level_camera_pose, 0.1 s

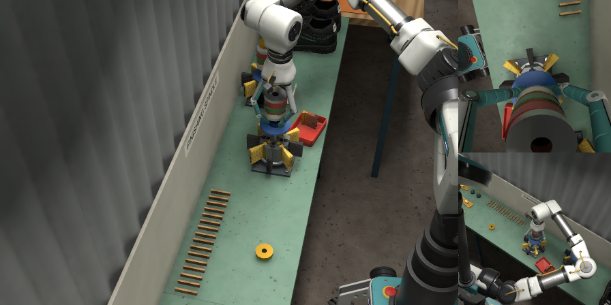R 79 1037 1130, -3 100 0, -61 -2 79, 27, tips 0 -19 199, 17 10 199, -18 11 199. Camera 1195, -3 71 70, 100 4 0
R520759533497600500439498579027t500500500i500500500m500500500

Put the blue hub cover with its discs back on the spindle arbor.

R520765532497600500439498579012t499510497i484492494m517489493
